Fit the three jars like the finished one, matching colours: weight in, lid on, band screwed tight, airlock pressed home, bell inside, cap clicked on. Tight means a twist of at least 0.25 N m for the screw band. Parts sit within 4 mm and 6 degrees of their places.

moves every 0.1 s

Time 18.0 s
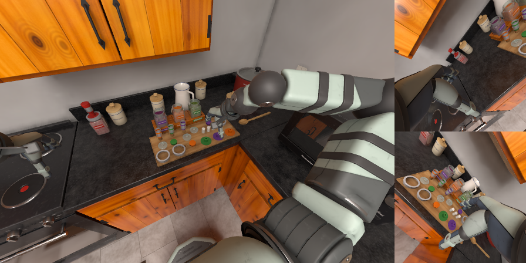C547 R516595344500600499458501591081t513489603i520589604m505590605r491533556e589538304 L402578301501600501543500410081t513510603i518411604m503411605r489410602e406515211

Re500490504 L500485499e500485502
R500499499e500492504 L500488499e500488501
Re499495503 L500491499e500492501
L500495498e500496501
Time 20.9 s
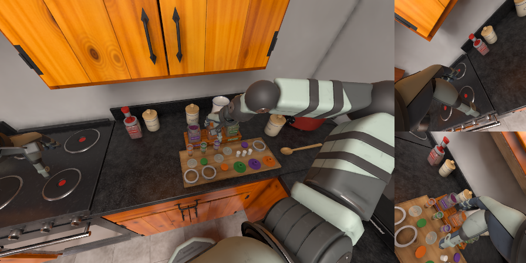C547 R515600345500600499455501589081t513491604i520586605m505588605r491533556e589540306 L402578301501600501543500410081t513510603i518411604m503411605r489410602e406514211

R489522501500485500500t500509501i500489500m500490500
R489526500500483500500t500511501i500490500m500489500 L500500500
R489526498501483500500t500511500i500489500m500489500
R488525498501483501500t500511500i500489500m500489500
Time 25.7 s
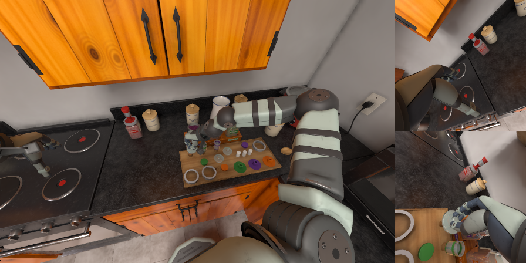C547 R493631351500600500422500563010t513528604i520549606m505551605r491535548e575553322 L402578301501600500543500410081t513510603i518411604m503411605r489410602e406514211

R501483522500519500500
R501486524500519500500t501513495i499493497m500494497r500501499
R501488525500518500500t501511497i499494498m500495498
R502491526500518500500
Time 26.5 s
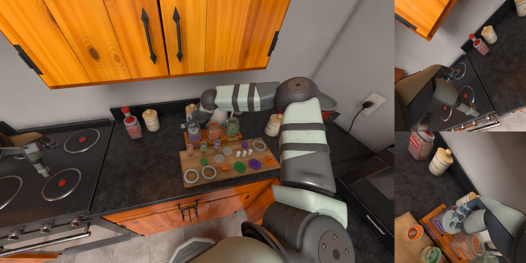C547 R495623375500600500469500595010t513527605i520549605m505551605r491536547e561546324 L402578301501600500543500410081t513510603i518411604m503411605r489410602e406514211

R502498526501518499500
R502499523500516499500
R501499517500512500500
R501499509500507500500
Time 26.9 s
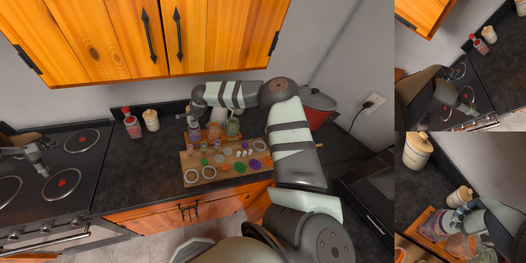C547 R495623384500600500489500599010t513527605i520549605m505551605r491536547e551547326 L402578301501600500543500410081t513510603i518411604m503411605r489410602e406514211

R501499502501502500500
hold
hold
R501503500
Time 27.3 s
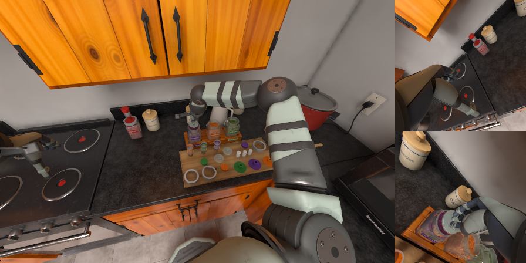C547 R495623385500600500491500600010t513527605i520549605m505551605r491536547e550547326 L402578301501600501543500410081t513510603i518411604m503411605r489410602e406514211

R501508500
R500513500
R500516499t501508497i499495498m500496498
R501513499t500503499i500498499m500499499
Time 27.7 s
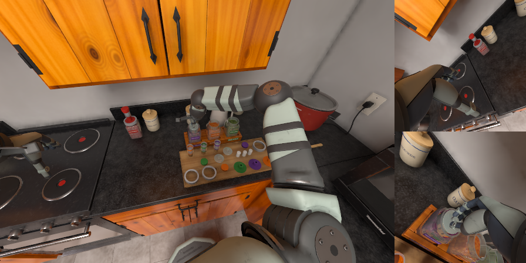C547 R495629385500600500491500600010t513527605i520549605m505551605r491536547e549550327 L402578301501600500543500410081t513510603i518411604m503411605r489410602e406514211

R501509499t500499500i500501500m500501500
R501504499
Rt500499500i500501500m500501500
R500499498i500501500m500501500
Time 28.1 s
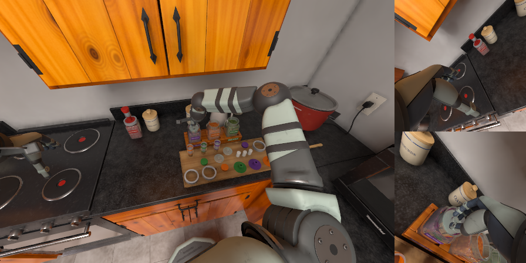C547 R496632385500600500491500600014t512525605i520551606m505553605r491536547e549551327 L402578301501600500543500410081t513510603i518411604m503411605r489410602e406514211

Rt500498500i500503500m500503500
Rm500502500
R501498499i500503500m500501500r500499502
R501491499r500499504
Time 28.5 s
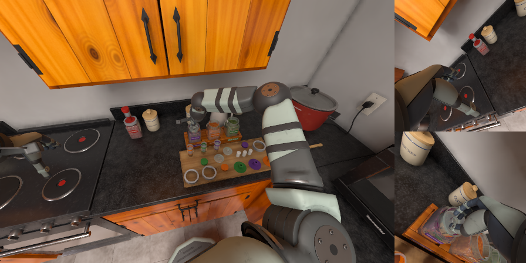C547 R496631385500600500491500600018t512524605i520554606m505555605r491535547e549551327 L402578301501600501543500410081t513510603i518411604m503411605r489410602e406514211

R502485498500499500500r500500505
R506485494500495500500r500499505
R511489489500490500500r500499504
R514494487500485500500r500499504e531501496
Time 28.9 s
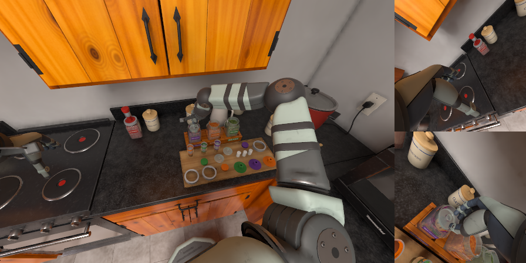C547 R499625382500600500480500598018t512524605i520554606m505555605r491534553e555548326 L402578301501600501543500410081t513510603i518411604m503411605r489410602e406514211

R516498486500483500500t500501500
R516500486500482500500
R515500486500482500500
R514501485500482500500
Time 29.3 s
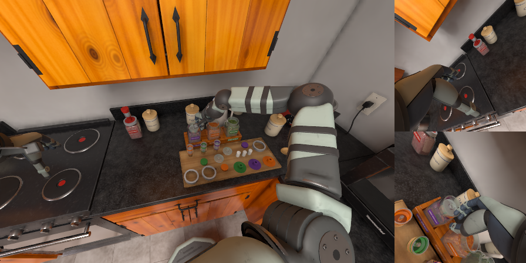C547 R505626376500600500454500589017t512525605i520554606m505555605r491534555e570549322 L402578301501600500543500410081t513510603i518411604m503411605r489410602e406514211

R513502485500482500500t500499500i500501500m500501500
R514504486500482500500t500495500i500505500m500505500
R514504486500482500500t500493500i500506500m500506500
R514506486500482500500
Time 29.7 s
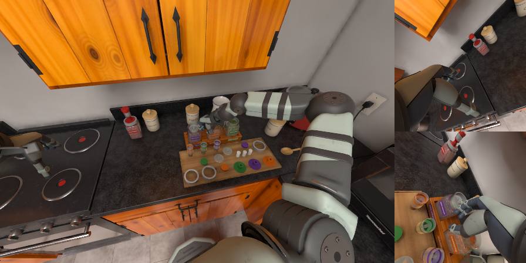C547 R511628370500600500431500573027t512520605i520559606m505559605r491534555e582553318 L402578301501600500543500410081t513510603i518411604m503411605r489410602e406514211

R514508487500482500500t500497500
R513508487500482500500
R512509487500482500500
R513510487500482500500
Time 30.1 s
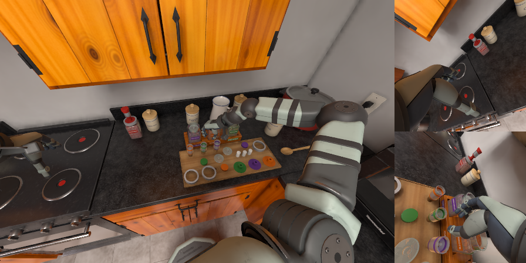C547 R516632365500600500414500551030t512518605i520561606m505561605r491534555e589557314 L402578301501600500543500410081t513510603i518411604m503411605r489410602e406514211

R513509488500482500500
R512509488500482500500
R512510487500483500500
R512510487500483500500
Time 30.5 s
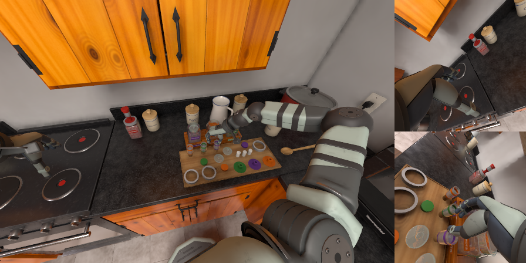C547 R522637360500600500403500526030t512518605i520561606m505561605r491534555e593560312 L402578301501600500543500410081t513510603i518411604m503411605r489410602e406514211

R512509488500482500500
R512510488500482499500
R512512488500483499500e499505502
R511518488500488500500
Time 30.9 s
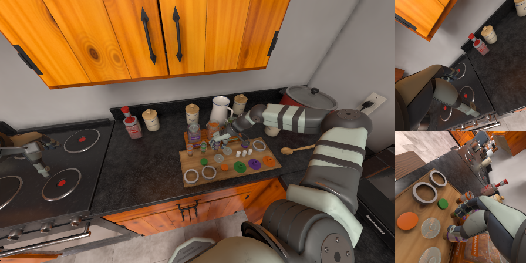C547 R527642355500600500400500500030t512518605i520561606m505561605r491534555e594561312 L402578301501600500543500410081t513510603i518411604m503411605r489410602e406514211

R510524489500494500500
R507523493500497500500
R503519496
R500510498
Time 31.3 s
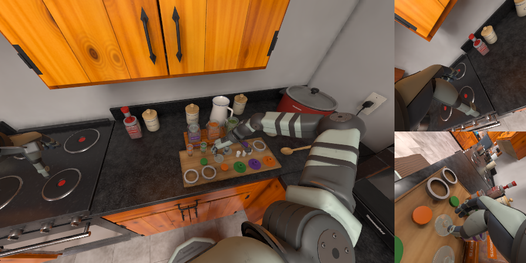C547 R530652352500600500400500496030t512518605i520561606m505561605r491534555e593564312 L402578301501600500543500410081t513510603i518411604m503411605r489410602e406514211

hold
hold
R500499498
hold
hold
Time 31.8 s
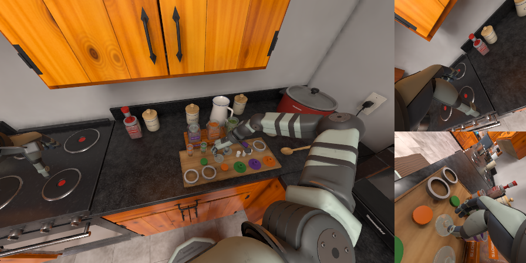C547 R530652352500600500400500496030t512518605i520561606m505561605r491534555e593565313 L402578301501600500543500410081t513510603i518411604m503411605r489410602e406514211

R500508500t500505500i500496500m500496500
R500516500t500507500i500494500m500495500
R500517500i500494500m500495500
R500513499t500505500i500494500m500495500
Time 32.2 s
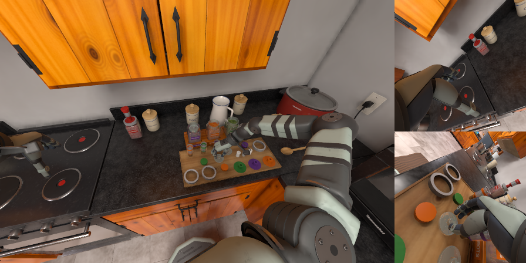C547 R530656353500600500400500496022t512523605i520556606m505557605r491534555e591566314 L402578301501600500543500410081t513510603i518411604m503411605r489410602e406514211

R500508499t500505500i500494500m500495500
R500504499t500500499i500494500m500495500
Rt500499500i500494500m500495500
Ri500499500m500494500
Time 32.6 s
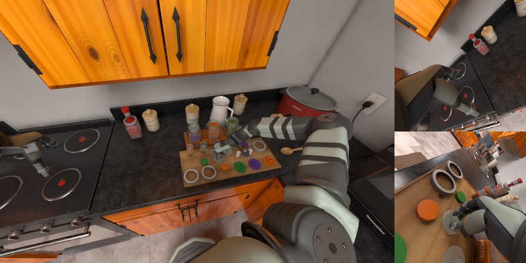C547 R530660353500600500400500496013t512525604i520550606m505551606r491534555e591567315 L402578301501600501543500410081t513510603i518411604m503411605r489410602e406514211

Rt501505499i499497499m500499499
Rt501513497i499496498m500498498r500500498
R501499499500501500500t502519494i498492497m500495497
R501492498500505500500t502517494m500494497r500500498
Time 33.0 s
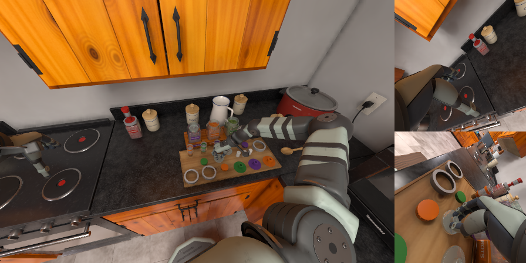C547 R530660353500600500400500496010t512527604i520549606m505550605r491534554e591567315 L402578301501600500543500410081t513510603i518411604m503411605r489410602e406514211

R500484498500510500500m500493497r500500498
R499476499501514500500i498491497r500500498
R500471499500517500500t502515495r500500498
R500469498500518500500r500500498
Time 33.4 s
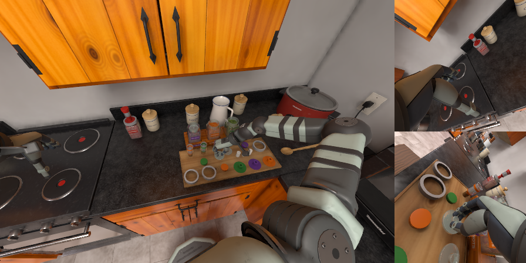C547 R530650353500600500401500517010t513527604i520549606m505550605r491534552e598566309 L402578301501600500543500410081t513510603i518411604m503411605r489410602e406514211

R500469499500518500500
R499470502500519500500r500500498
R499471505500518500500
R498472509500518500500
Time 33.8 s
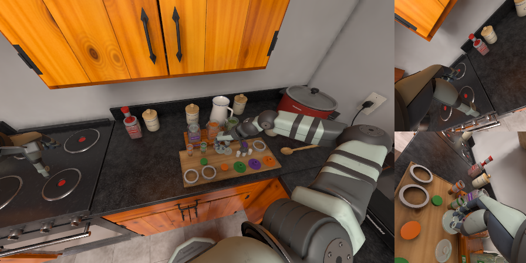C547 R530637354500600500410500544010t513527604i520549606m505550605r491534550e603567303 L402578301501600500543500410081t513510603i518411604m503411605r489410602e406514211

R497474513500518500500t501516495r500501498
R496478517500518499500
R495481520500518499500
R495484523500518500500
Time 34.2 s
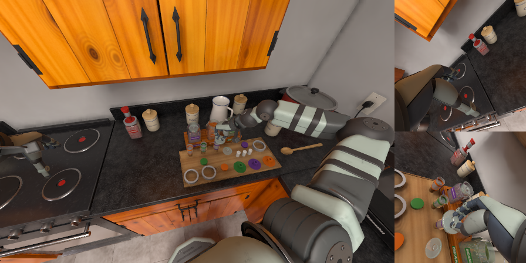C547 R528629361500600500423500564010t512527604i520549606m505550605r491535548e599561306 L402578301501600500543500410081t513510603i518411604m503411605r489410602e406514211

R495487524500518500500r500501499e483487514
R495489525500518500500
R495492526500518500500
R495494527500519500500
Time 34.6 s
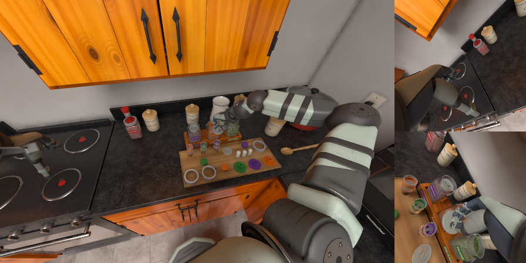C547 R526623374500600500447500585010t512527604i520549606m505550605r491536547e591555312 L402578301501600500543500410081t513510603i518411604m503411605r489410602e406514211

R495496527500519500500
R495498527501518500500
R495499526501517500500
R495500522500515500500
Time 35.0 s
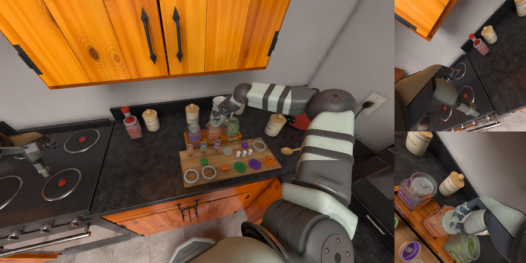C547 R524623387500600500473500596010t512527604i520549606m505550605r491536547e579551319 L402578301501600500543500410081t513510603i518411604m503411605r489410602e406514211

R496500516500512500500
R498499508501507500500
hold
R502499499
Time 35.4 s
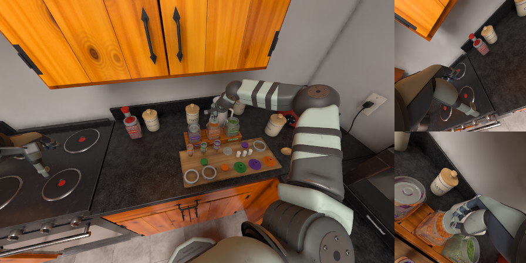C547 R523623391500600500484500599010t512527604i520549606m505550605r491536547e573550321 L402578301501600500543500410081t513510603i518411604m503411605r489410602e406514210

hold
hold
R500503497
R500508496
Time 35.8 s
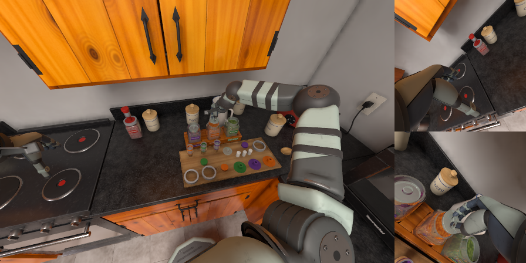C547 R524624391500600500484500599010t512527604i520549606m505550605r491536547e573550321 L402578301501600500543500410081t513510603i518411604m503411605r489410602e406514211

R501514497
R500517498t502512496i499493497m499494497
R500515498t501504499i500498499m500498499
R500509499t500499500i500501500m500501500
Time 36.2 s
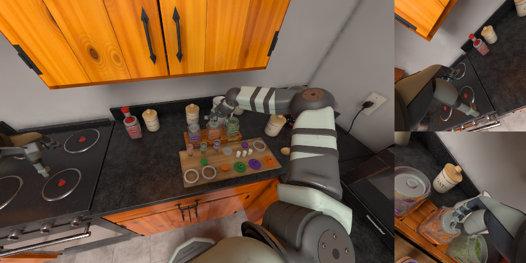C547 R524630391500600500484500599010t512527604i520549606m505550605r491536547e573553322 L402578301501600500543500410081t513510603i518411604m503411605r489410602e406514211

R500504498
R500500498t500499500i499501500m500501500
Ri500501500m500501500
Rt500498500i500503500m500503500
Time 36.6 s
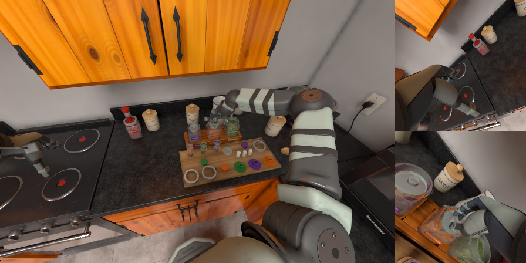C547 R524632391500600500484500599014t512525605i520551606m505552605r491536547e573553322 L402578301501600500543500410081t513510603i518411604m503411605r489410602e406514211

R500499499t500498500
R500498499r500500501
R500492499t500500499i500502500r500499504
R501485498t500501500
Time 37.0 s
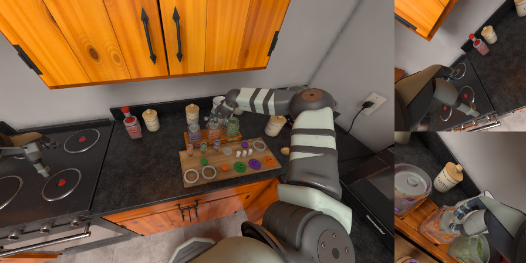C547 R524631391500600500484500599018t512523604i520554606m505555605r491536548e573553322 L402578301501600500543500410081t513510603i518411604m503411605r489410602e406514211

R506477491r500499504
R514474482r500499504e520494488
R522485472500501500500r500499504
R527500466t500498500i500501500m500501500
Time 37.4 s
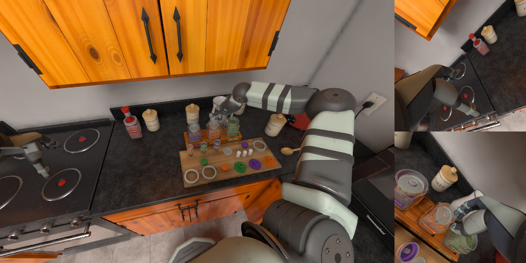C547 R529622384500600501485499599018t512524605i520555606m505555605r491534553e583551317 L402578301501600500543500410081t513510603i518411604m503411605r489410602e406514211

R527516468500501500500t500495500i500504500m500505500
R523528473t500494500i500505500m500506500r500500501
R517536478499501500500
R514541482
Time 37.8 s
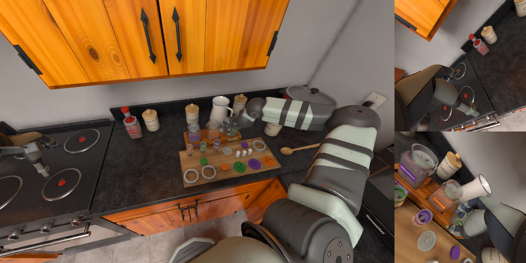C547 R538631373500600501486499599027t512520605i520559606m505559605r491534555e594558310 L402578301501600501543500410081t513510603i518411604m503411605r489410602e405514211

R512541483500501500500
R511537484
R508528489
R504518494
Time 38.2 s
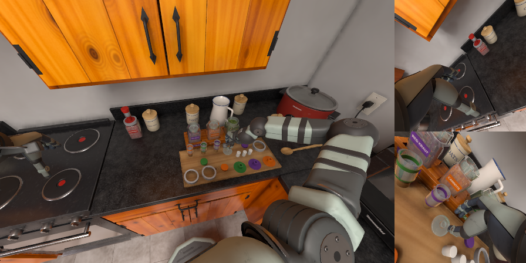C547 R544649366500600500487500599029t512518605i520560606m505561605r491534555e598566308 L402578301501600500543500410081t513510603i518411604m503411605r489410602e406514211

R501509498
hold
hold
hold
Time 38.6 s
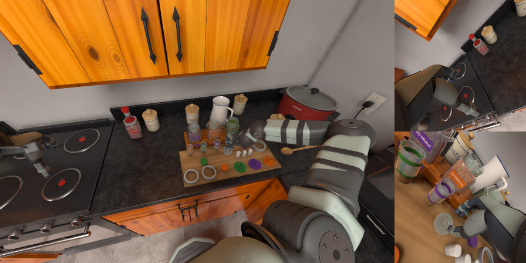C547 R544652366500600500487500599029t512518605i520560606m505561605r491534555e598566308 L402578301501600500543500410081t513510603i518411604m503411605r489410602e406514211

R500498498
hold
R499504499t501504500i500495500m500496500
R498512498t501506500i500493500m500495500
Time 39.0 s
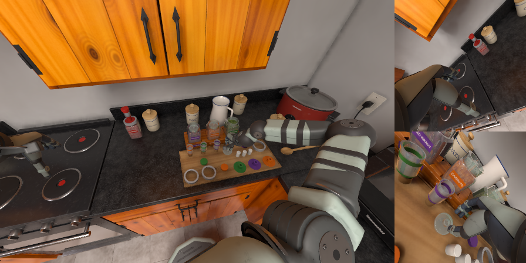C547 R544653366500600500487500599028t512519605i520559606m505560605r491534555e598567309 L402578301501600501543500410081t513510603i518411604m503411605r489410602e406514211

R498515498i500493500m500495500
R499514498t500505500i500493499m500494500
R499510499t500504500i500493499m500495500
R500505499t500504500i500493500m500495500
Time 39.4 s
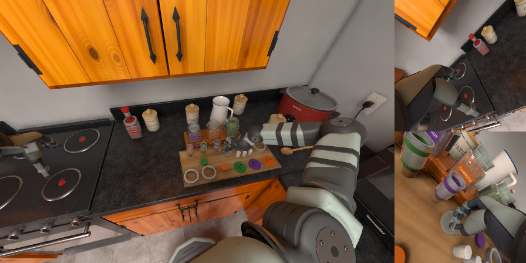C547 R544659365500600500487500599014t513525605i520550605m505553606r491534555e595567311 L402578301501600500543500410081t513510603i518411604m503411605r489410602e406514211

R500502499t500499500i500495500m500494500
R500501499i500501500m500494500
Rt500505499i499497499m500498499
Rt501513497i499495498m500497498r500500498
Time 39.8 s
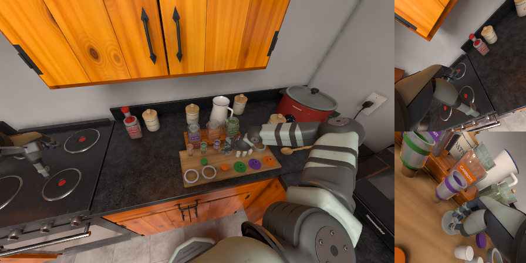C547 R544659366500600500487500599013t513524605i520548606m505549606r491534555e595568312 L402578301501600501543500410081t513510603i518411604m503411605r489410602e406514211

Rt502520494i498491497m500495496
R501495498t502519493m500493496r500500498
R501487499t501519493i498490496r500500498e505501496
R500474501500501500500t501512496i498492497m499494497r500500498
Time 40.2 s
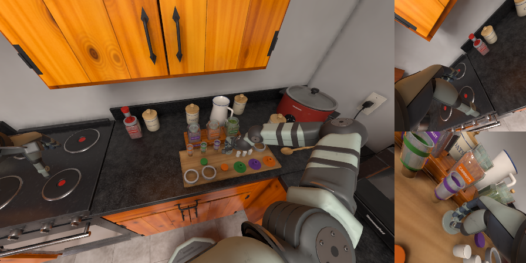C547 R544657365500600500487500599009t513527604i520548606m506551605r491534553e597568310 L402578301501600500543500410081t513510603i518411604m503411605r489410602e406514211

R501460502r500500498
R501451506t501514496m499492497r500500498
R503449512500501500500t502516495i498491497r500500498
R504455516t502518494i498490497m500492497r500500498
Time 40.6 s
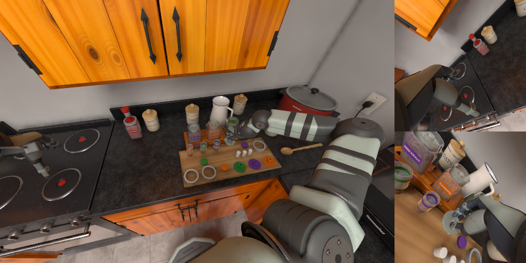C547 R545638369500600500488500599009t512527604i520547606m505550605r492534551e599563307 L402578301501600501543500410081t513510603i518411604m503411605r489410602e406514211

R504464517r500501498
R505470522500501499500i498490496m500491496r500501498
R507471531r500501498
R509479538
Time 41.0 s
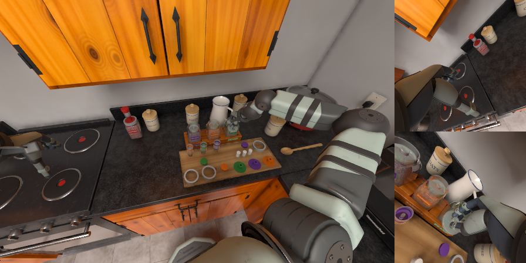C547 R547624380500600500490500599009t512527604i521547606m506550605r491535548e596557308 L402578301501600500543500410081t513510603i518411604m503411605r489410602e406514211

R509491543501501500500
R509500539
R506503527
R504503514
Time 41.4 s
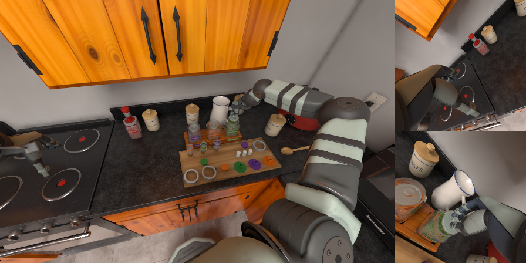C547 R551622396500600500490500600009t512527604i521546606m506550605r491535547e587554314 L402578301501600500543500410081t513510603i518411604m503411605r489410602e406514211

R502501504t503515495i497493497m499492497r500501499
R500499499t503513496i498494498m499493497
hold
Rm499494497
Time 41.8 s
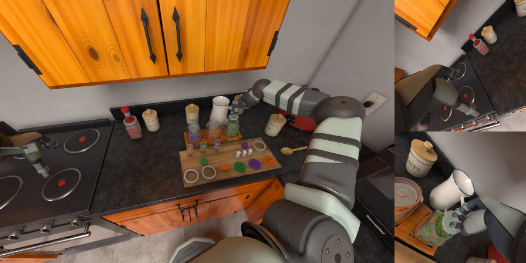C547 R552623398500600500490500600009t513527605i521547606m505550605r491536547e586554315 L402578301501600501543500410081t513510603i518411604m503411605r489410602e406514211

Ri498492497
hold
R499499498
hold
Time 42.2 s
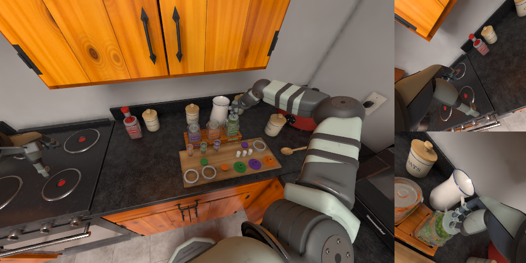C547 R551623398500600500491500600009t514527605i521547606m504550605r491536546e586554315 L402578301501600500543500410081t513510603i518411604m503411605r489410602e406514211

hold
hold
hold
R500502496
R500507494t500513496
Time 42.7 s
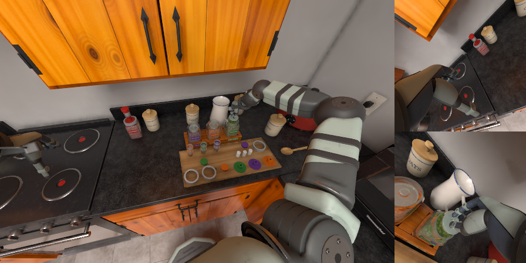C547 R551624397500600500491500600009t514527605i521547606m504550605r491536546e587554315 L402578301501600500543500410081t513510603i518411604m503411605r489410602e406514211

R500513495
R500517497t500510497i498495498m500496498
R500514498t501503499i499498499m500498499
R500509498t501500500i500501500m500499500
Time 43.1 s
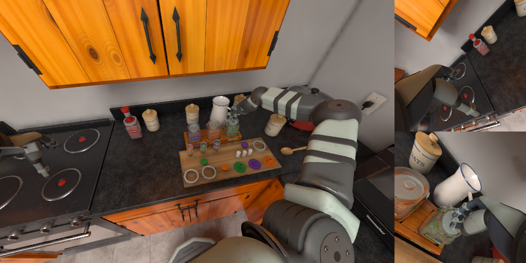C547 R551630397500600500490500600010t513527605i521547606m504551605r491536546e587557316 L402578301501600500543500410081t513510603i518411604m503411605r489410602e406514211

R499504499t501499500m500501500
Ri500501500e499504502
Rt500499500i500501500m500501500
Rt500497500i500503500m500503500
